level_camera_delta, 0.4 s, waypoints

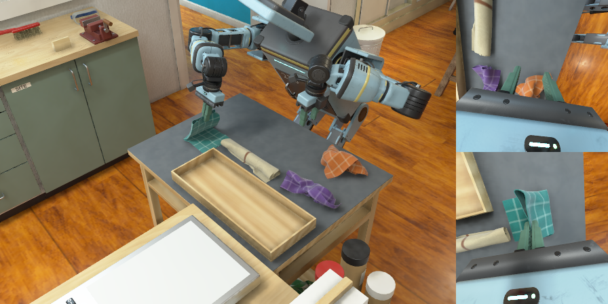R -140 940 1416, -25 96 -10, -65 -9 76, 3. L 226 879 1286, -11 99 13, 77 0 64, 46. Base. Camera 1890, -4 62 79, 100 6 0

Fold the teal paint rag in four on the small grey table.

R515522481506500505502
